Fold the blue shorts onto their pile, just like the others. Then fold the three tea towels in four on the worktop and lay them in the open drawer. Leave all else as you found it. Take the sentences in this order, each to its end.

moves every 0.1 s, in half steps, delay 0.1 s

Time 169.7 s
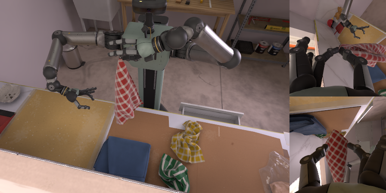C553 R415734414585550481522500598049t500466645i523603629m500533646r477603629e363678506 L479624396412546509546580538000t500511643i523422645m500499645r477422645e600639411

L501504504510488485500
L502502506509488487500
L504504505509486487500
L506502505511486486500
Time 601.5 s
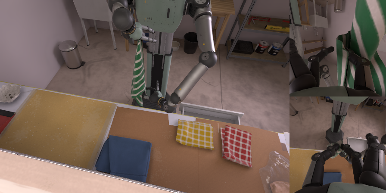C553 R493632440519577562598481493000t500496644i523578645m500507649r477587641e457572490 L503745450437521575423500436018t500519645i523397629m500483647r477397629e591669445

hold
hold
hold
hold
hold
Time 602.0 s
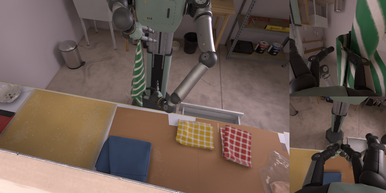C553 R493632440519577562598481493000t500496644i523578645m500507649r477587641e457572490 L503745450437521575423500436018t500519645i523397629m500483647r477397629e591669445

hold
L502498501
L506498498
L507498494
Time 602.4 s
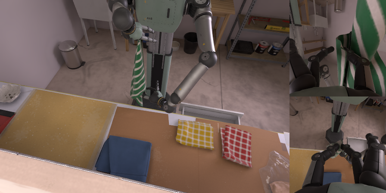C553 R493632440519577562598481493000t500496644i523578645m500507649r477587641e457572490 L504745449437521575423500436018t500519645i523397629m500483647r477397629e591669445

L508498491
L508498493
L508498493
L507498494
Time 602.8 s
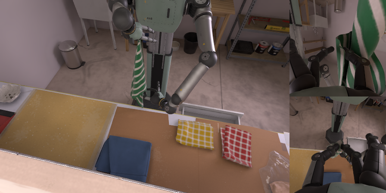C553 R493632440519577562598481493000t500496644i523578645m500507649r477587641e457572490 L505745447437521575423500436018t500519645i523397629m500483647r477397629e591668445

L505498496
hold
hold
hold
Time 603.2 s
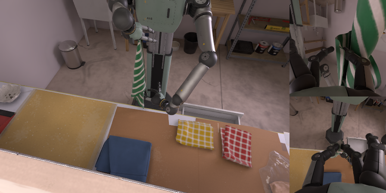C553 R493632440519577562598481493000t500496644i523578645m500507649r477587641e457572490 L507745446437521575423500436018t500519645i523397629m500483647r477397629e591668445

hold
hold
L501498502
hold
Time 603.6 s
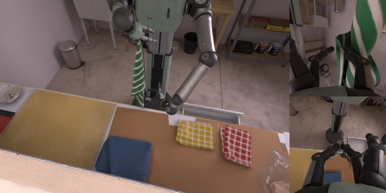C553 R493632440519577562598481493000t500496644i523578645m500507649r477587641e457572490 L507745446437521575423500436018t500519645i523397629m500483647r477397629e591668445

hold
hold
hold
hold
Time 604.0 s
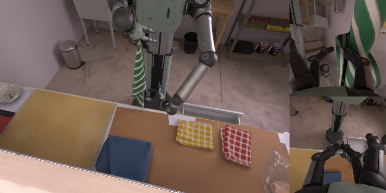C553 R493632440519577562598481493000t500496644i523578645m500507649r477587641e457572490 L507745446437521575423500436018t500519645i523397629m500483647r477397629e591668445

hold
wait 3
Lt500498500m500503500
Lt500496500m500505500
Lm500505500
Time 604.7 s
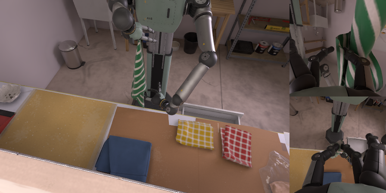C553 R493632440519577562598481493000t500496644i523578645m500507649r477587641e457572490 L507745446437521575423500436017t500518645i523397629m500484647r477397629e591668445

Lt500496500m500505500
Lt500496500m500505500
Lt500496500m500505500
Lt500496501m500506500
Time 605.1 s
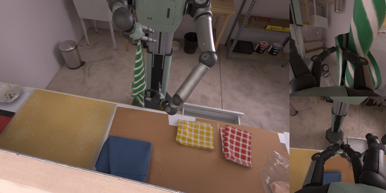C553 R493632440519577562598481493000t500496644i523578645m500507649r477587641e457572490 L507745446437521575423500436006t500514645i523397629m500490647r477397629e591668445

Lt500496501m500506500
Lt500495500m500506500
Lt500494499m500507499
Lt500493499
